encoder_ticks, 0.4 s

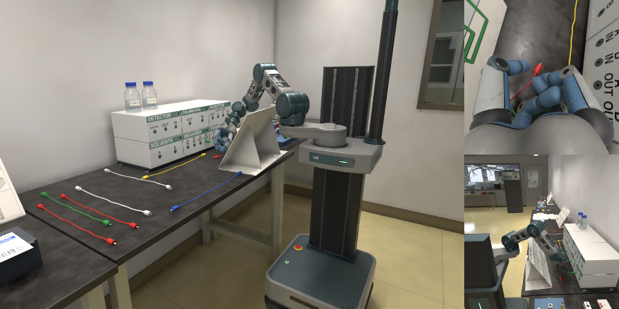R joints 74 46 52 96 -55 40 30, 148 -546 840, 70 -5 -72, -33 -91 -26, 11, tips 0 -41 157, 8 0 151, 0 -11 140, 23 0 98. Torso joints 577. Base. Camera 1320 355 1250, -79 -55 -29, -57 82 -2
2887,2567,2636,3139,1425,2499,2390,11,0,-41,157,8,0,151,0,-11,140,23,0,98,577,0,0,2048

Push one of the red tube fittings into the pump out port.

2927,2496,2651,3047,1349,2586,2439,16,0,-41,157,-3,0,143,0,-6,144,23,0,98,577,0,0,2048
